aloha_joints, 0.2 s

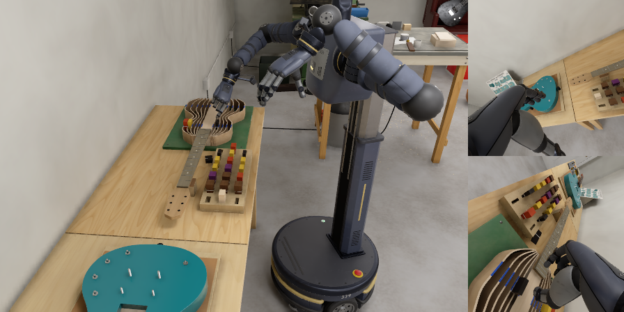R joints 46 75 -69 123 58 -39 -25, 460 -265 136, 38 -21 -90, 34 94 -8, 25, tips 15 18 124, 15 74 125, 6 44 67, -10 42 59, -22 40 54. L joints 97 88 -56 123 92 -94 34, 398 382 463, 0 0 -100, -100 0 0, 96, tips 15 12 123, 21 -106 124, 4 -106 125, -13 -107 122, -28 -104 102. Torso joints 793. Base. Camera 739 1315 877, -18 -84 -52, -97 23 -3
[1.691, 1.539, -0.969, 2.140, 1.601, -1.644, 0.595, 1.00, 0.015, 0.012, 0.123, 0.021, -0.106, 0.124, 0.004, -0.106, 0.125, -0.013, -0.107, 0.122, -0.028, -0.104, 0.102, 0.803, 1.306, -1.202, 2.147, 1.020, -0.682, -0.440, 0.26, 0.015, 0.018, 0.124, 0.015, 0.074, 0.125, 0.006, 0.044, 0.067, -0.010, 0.042, 0.059, -0.022, 0.040, 0.054, 0.793, 0.000, 0.000, 0.000]

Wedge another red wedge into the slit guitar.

[1.691, 1.538, -0.969, 2.140, 1.601, -1.644, 0.596, 1.00, 0.015, 0.012, 0.123, 0.021, -0.106, 0.124, 0.004, -0.106, 0.125, -0.013, -0.107, 0.122, -0.028, -0.104, 0.102, 0.773, 1.197, -1.188, 2.207, 0.841, -0.767, -0.258, 0.22, 0.015, 0.021, 0.124, 0.015, 0.073, 0.125, 0.006, 0.044, 0.073, -0.010, 0.041, 0.063, -0.021, 0.039, 0.058, 0.792, 0.000, 0.000, 0.000]
